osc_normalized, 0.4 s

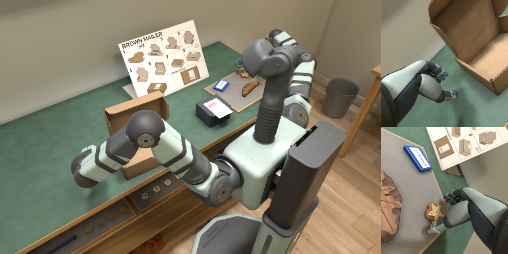R 512 -540 842, 1 -1 -100, 91 42 0, 76, tips 12 -5 105, 18 84 105, 3 84 106, -11 84 102. L 451 372 911, 12 -26 -96, -93 31 -20, 40, tips 12 -13 104, 17 -66 105, 3 -65 105, -10 -65 103. Base. Camera -259 632 1753, 51 -51 -70, -70 -72 1

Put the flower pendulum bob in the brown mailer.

[-0.014, -0.001, -0.062, 0.000, 0.000, 0.000, -0.90, 0.000, 0.000, 0.000, 0.000, 0.000, 0.000, 0.000, 0.000, 0.000, 0.000, 0.000, 0.000, 0.000, 0.000, 0.000, 0.000, 0.000, 0.000, 0.02, 0.000, 0.000, 0.000, 0.000, 0.000, 0.000, 0.000, 0.000, 0.000, 0.000, 0.000, 0.000, 0.000, 0.000, 0.000]
